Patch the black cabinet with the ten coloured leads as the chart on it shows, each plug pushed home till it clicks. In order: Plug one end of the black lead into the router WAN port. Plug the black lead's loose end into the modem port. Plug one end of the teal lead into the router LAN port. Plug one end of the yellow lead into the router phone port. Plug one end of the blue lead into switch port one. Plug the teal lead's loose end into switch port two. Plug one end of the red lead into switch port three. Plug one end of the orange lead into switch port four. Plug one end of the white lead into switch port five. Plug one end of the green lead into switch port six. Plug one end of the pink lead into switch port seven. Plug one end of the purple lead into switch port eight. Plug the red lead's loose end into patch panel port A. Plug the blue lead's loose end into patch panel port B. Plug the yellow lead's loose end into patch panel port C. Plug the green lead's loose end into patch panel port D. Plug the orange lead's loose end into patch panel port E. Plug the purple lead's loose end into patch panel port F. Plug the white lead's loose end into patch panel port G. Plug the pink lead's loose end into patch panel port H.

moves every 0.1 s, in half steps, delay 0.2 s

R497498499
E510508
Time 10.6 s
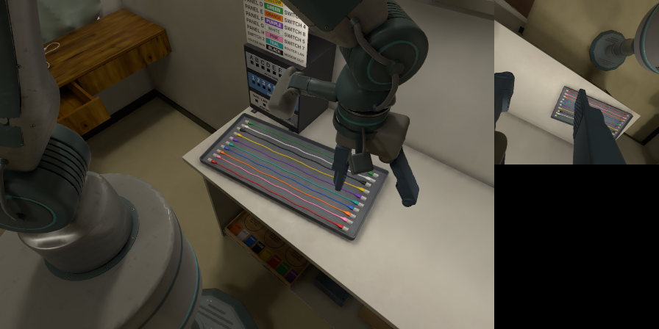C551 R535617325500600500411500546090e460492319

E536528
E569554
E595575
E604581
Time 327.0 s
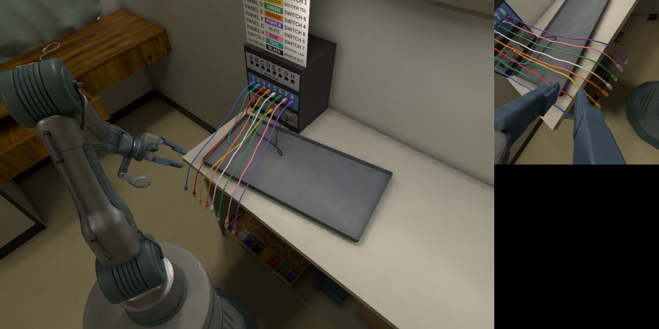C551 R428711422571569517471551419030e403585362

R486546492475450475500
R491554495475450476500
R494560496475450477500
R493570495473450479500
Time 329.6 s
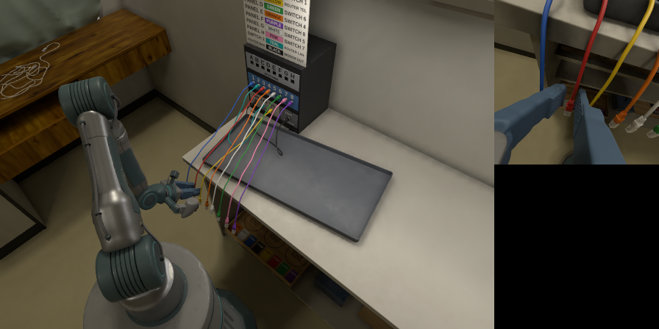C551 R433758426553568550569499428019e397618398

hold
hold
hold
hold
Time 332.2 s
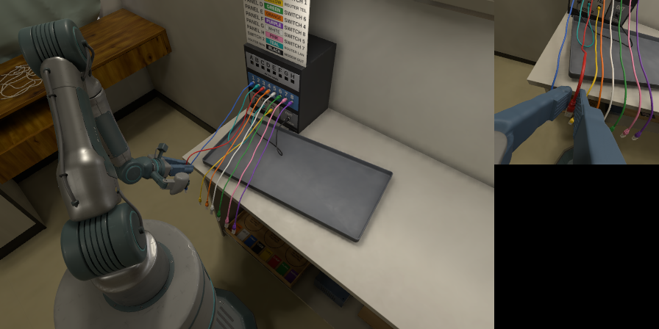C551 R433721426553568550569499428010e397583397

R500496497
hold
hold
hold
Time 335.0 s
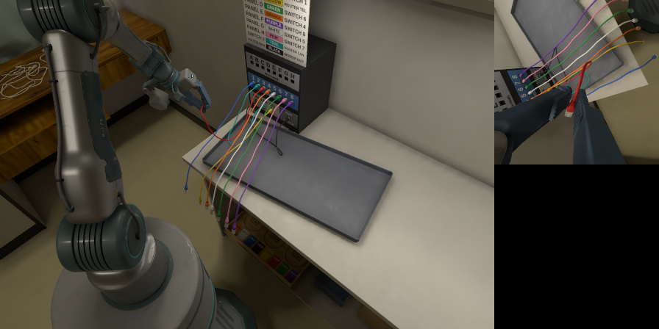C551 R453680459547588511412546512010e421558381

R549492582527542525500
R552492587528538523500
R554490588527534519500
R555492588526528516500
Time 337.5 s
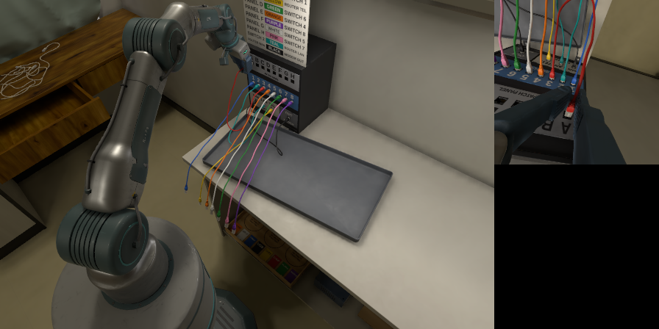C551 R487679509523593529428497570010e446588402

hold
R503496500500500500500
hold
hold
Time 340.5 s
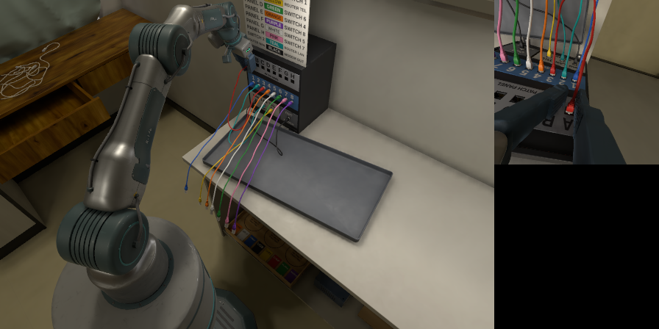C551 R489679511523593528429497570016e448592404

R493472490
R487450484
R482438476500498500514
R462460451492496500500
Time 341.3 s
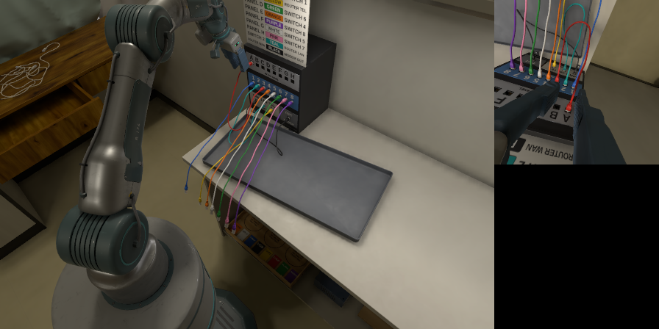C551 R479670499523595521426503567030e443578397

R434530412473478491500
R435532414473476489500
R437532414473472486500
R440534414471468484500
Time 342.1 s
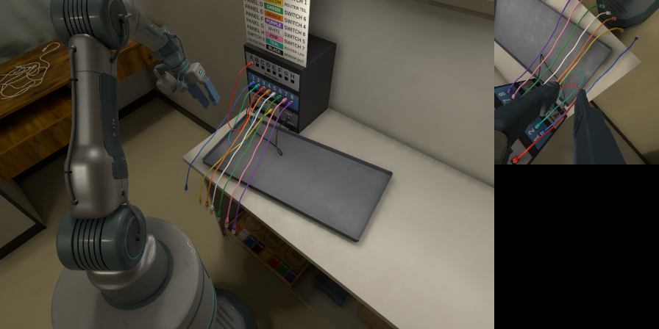C551 R452685464539592495411539525030e425567390

R454530429471452477500
R454530433471452479500
R458528437471452478500
R462528442473452480500
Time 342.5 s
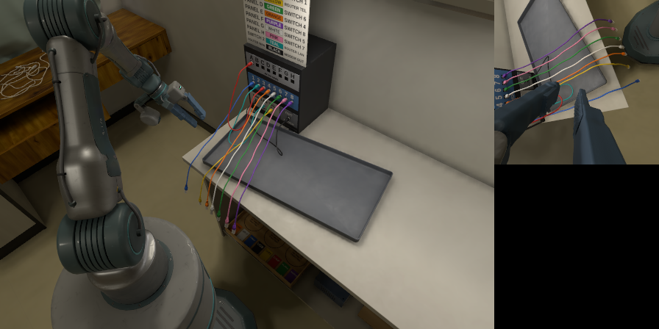C551 R442692449557582494418555483030e414566390

R464530444474450479500
R464528448475450481500
R466528453474450480500
R468530458474450481500
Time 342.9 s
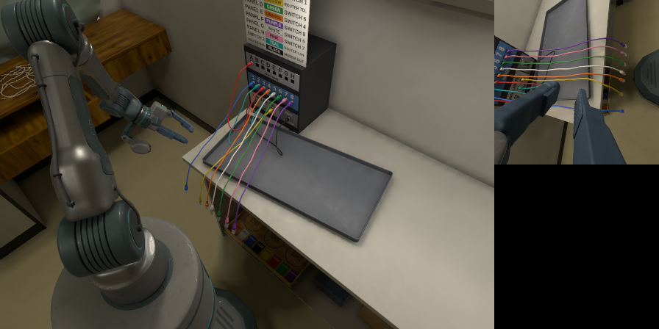C551 R433698437570572502441559445030e402568389

R471532461473450482500
R474532466475448483500
R476532468474448483500
R477534472475448485500
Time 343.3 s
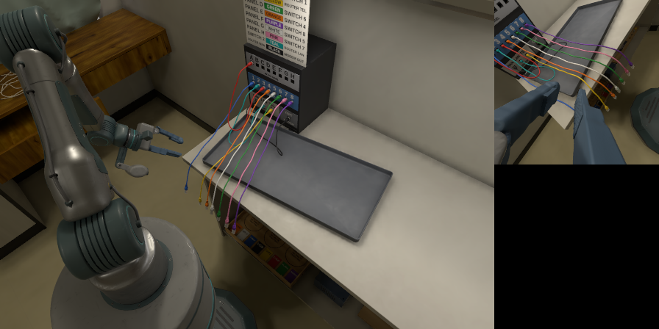C551 R427705429576563517475552418030e391573389

R480538477476448485500
R483544484475448485500
R485548488475448487500
R488554492472448489500
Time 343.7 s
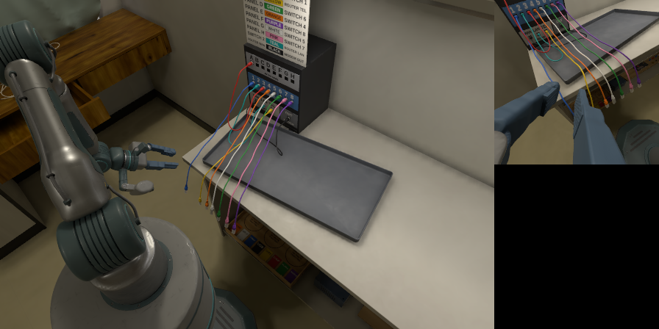C551 R422714424573559535515536408030e381579390

R490562492472448491500
R489572494472448494500
R489578495471450498500
R491580496472452502500
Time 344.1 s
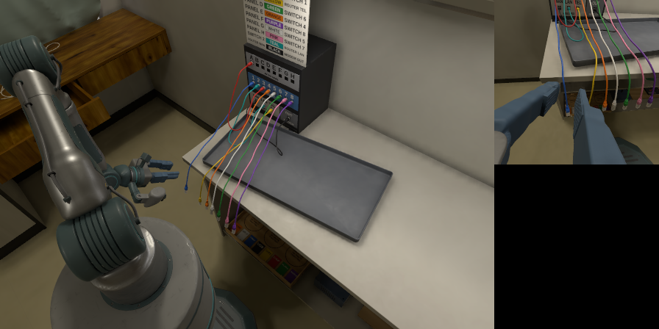C551 R420726423561562549552514416030e377589394

R492576497478458504500
R496548496486474504500
R497516497494490503500
hold
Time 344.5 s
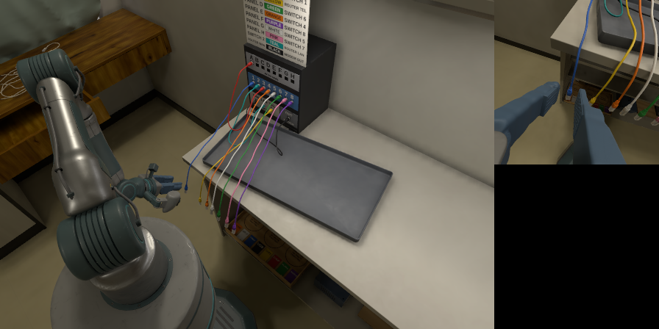C551 R418743422544572554576501436030e381602402

R500498497
hold
hold
hold
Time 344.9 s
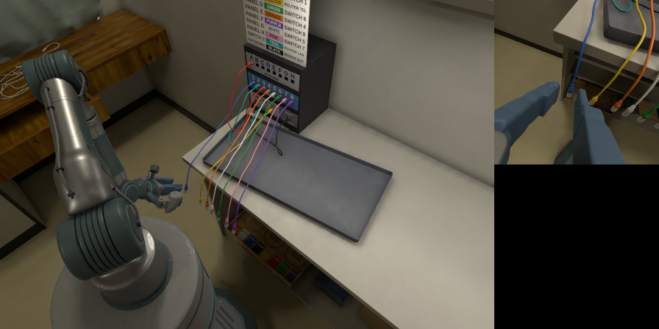C551 R418744422543573554578501437030e382603404

R512512511501492502497
R523528522501484504500
R528538526502484506500
R524534525505490506500
R516526523
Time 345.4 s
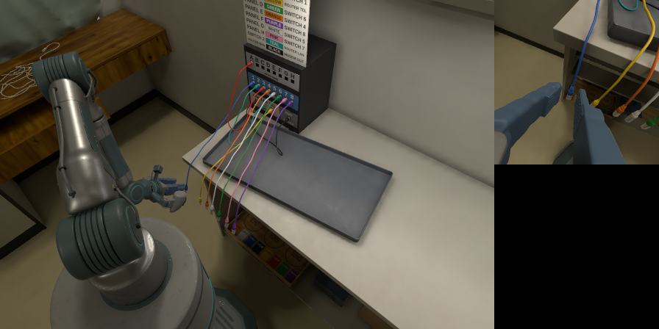C551 R420747424539573556581502442027e387607407

R511520519
R509520516
R508518514
R501510512
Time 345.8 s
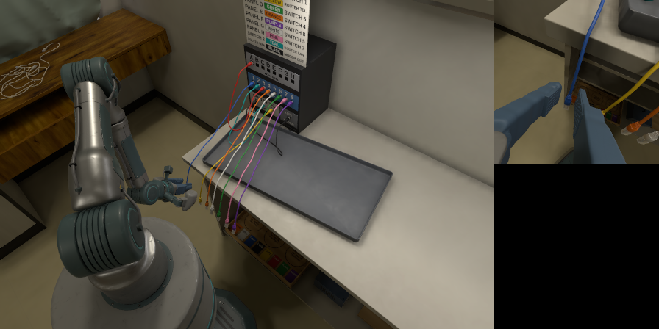C551 R424754430534573559584505445027e396614412

R495502506
R494496502500498500500
hold
hold
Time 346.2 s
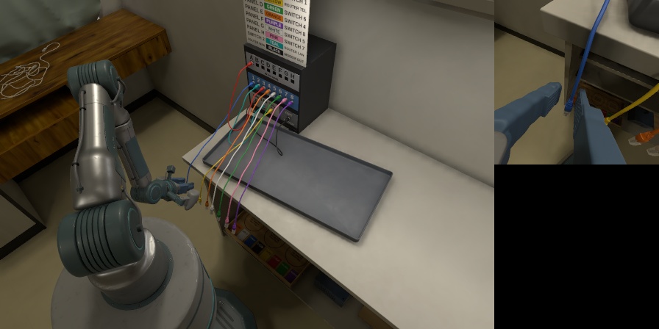C551 R424757432534573559583505445027e397616413

R499498498500500500473
hold
hold
hold
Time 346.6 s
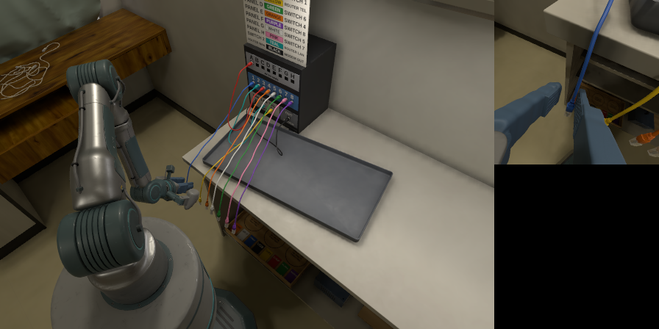C551 R424757433534573559584505446025e397616413

hold
hold
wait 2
R501466494506520501500
R501436492510542500500
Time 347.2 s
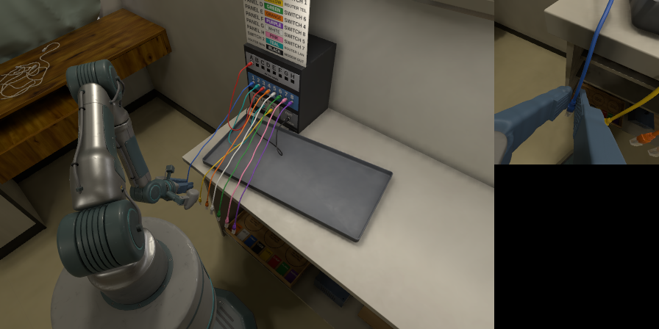C551 R424757433534573559584505446010e397616413

R500420490515554503500
R501422490517556506500
R506422495518556509500
R508424498521558512500
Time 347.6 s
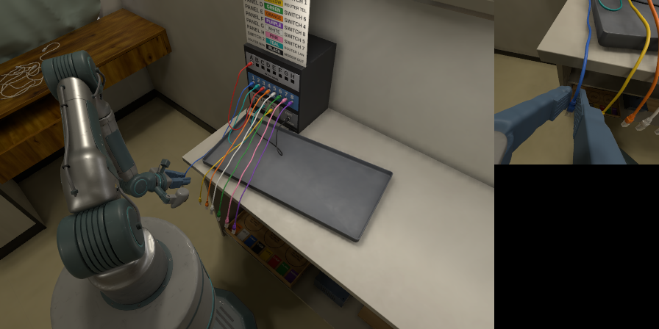C551 R424745431549570553565512425010e390606408

R510426502523556513500
R511428505526556514500
R514432505525554516500
R515436507523554518500
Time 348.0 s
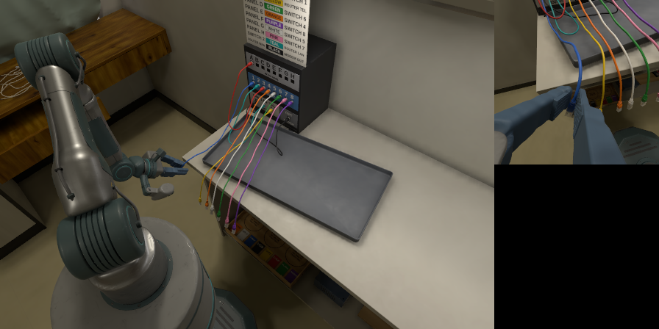C551 R426729432562567540528530409010e387592401

R516438509525554519500
R516440509525554519500
R517442512526552521500
R518442513526550522500
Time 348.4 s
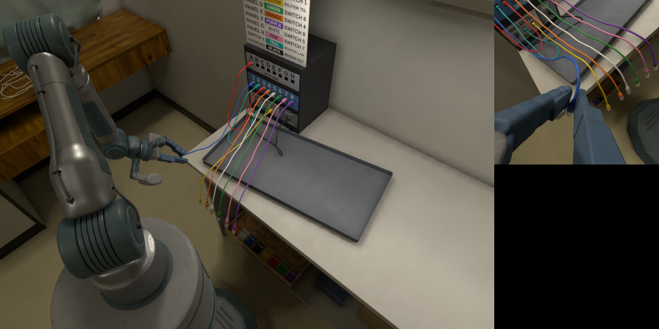C551 R429716434566570527485547413010e393579395

R522440518525550521500
R524440522525552523500
R526440525526552522500
R529438528527550521500
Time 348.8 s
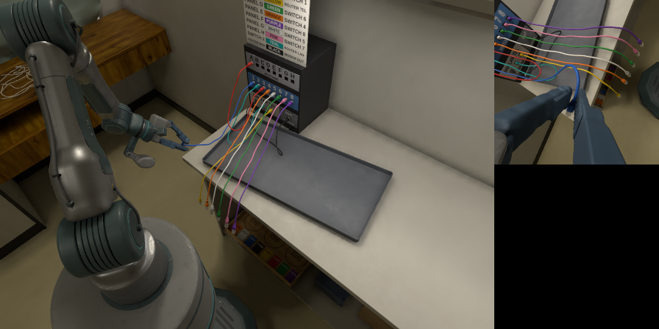C551 R433704438562577516448556436010e401569389

R534438533528548523500
R538440537529548522500
R540444542528550523500
R541448548527550523500
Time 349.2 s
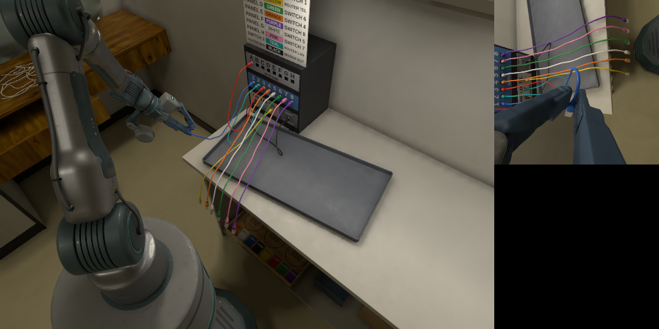C551 R439692445553584510420554472010e411560383

R548456554527548522500
R553466557527548524500
R560478566525548523500
R567486574525546523500
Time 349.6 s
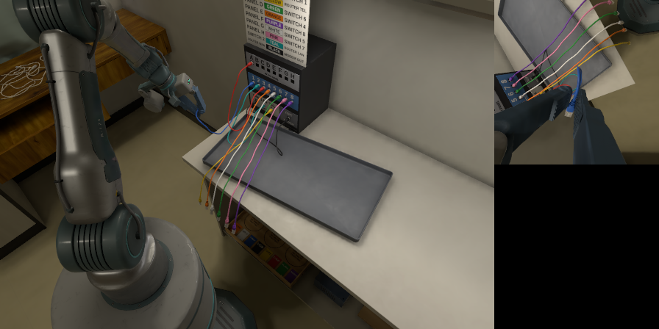C551 R449682456542590510410540514010e421557380

R570490578525540519500
R571490577524534515500
R572492577523530512500
R572492579522526511500
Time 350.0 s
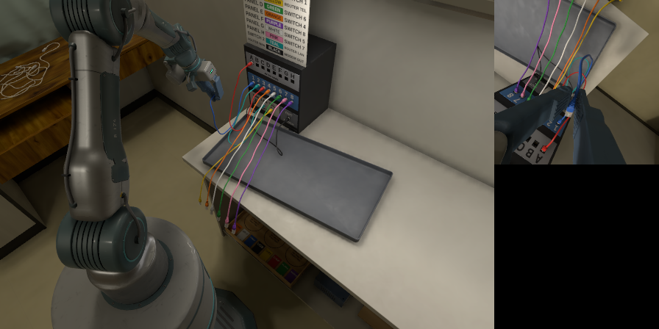C551 R463679472531594514415521548010e431562385

R573494579522522509500
R572494576522518506500
R559498561515512503500
R541502544
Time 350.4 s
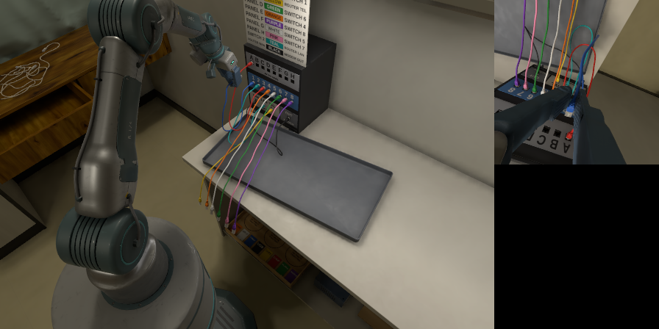C551 R479679489526594523425505566010e440570392

R520502522
R507498504
R500496497
hold
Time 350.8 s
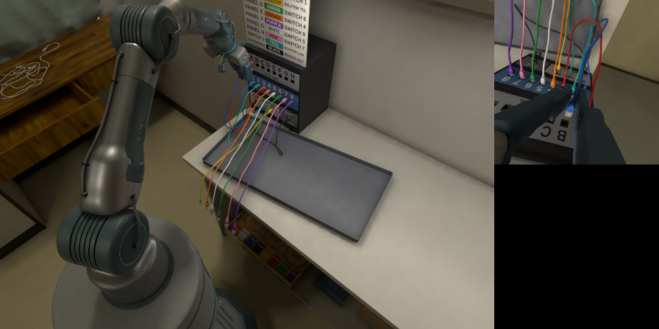C551 R487680498526593526427501569010e445579397

hold
hold
hold
R510496507501502504500
R519496521503504506500
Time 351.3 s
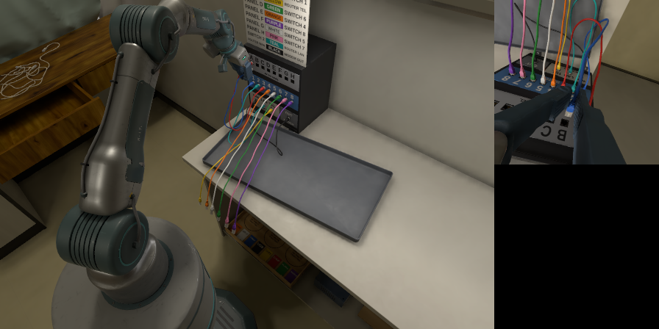C551 R487679498527593526427501569010e445579397

R522496520
R515496513
R510494507
R507496504
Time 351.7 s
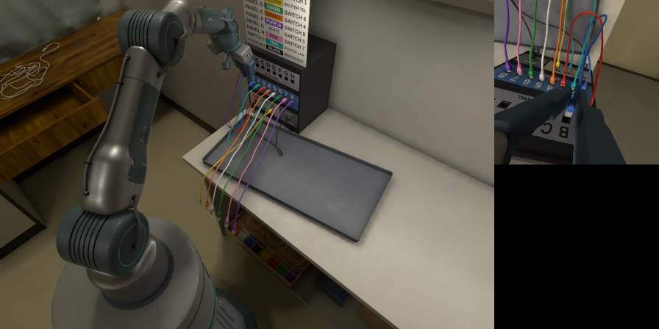C551 R490680501524593526428499570010e447583399

R507498504
R507496504
R507496504
R506496503
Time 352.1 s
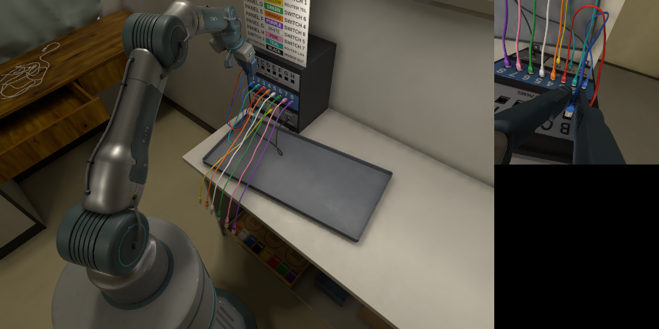C551 R492679503525593527428499570010e448585400

R504496501
hold
hold
R506496503
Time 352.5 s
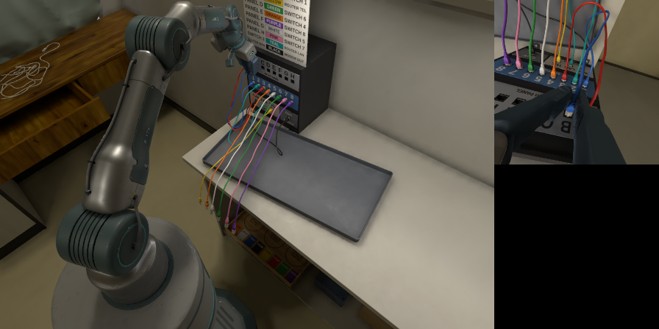C551 R493679504525593526428499570010e449586401

R510496507
R514496511
R514496511
R514496511
